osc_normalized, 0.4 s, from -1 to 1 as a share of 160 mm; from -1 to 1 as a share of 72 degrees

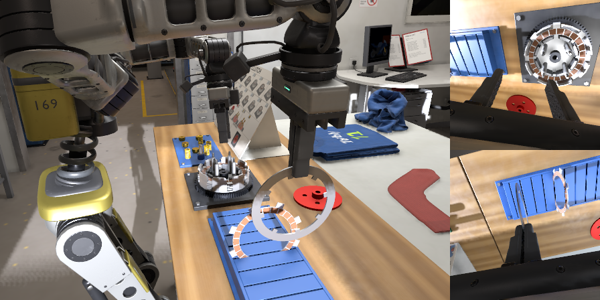R 244 -569 274, 2 7 -100, 18 98 7, 1. L 320 -154 170, -1 -24 -97, 48 85 -22, 66. Base. Camera -13 -915 468, 37 85 -37, 91 -41 -2

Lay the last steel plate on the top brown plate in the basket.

[0.059, 0.433, 0.088, 0.155, -0.028, 0.000, 1.00, -0.044, -0.171, 0.148, -0.129, 0.003, -0.061, -0.20, 0.000, 0.000, 0.000]
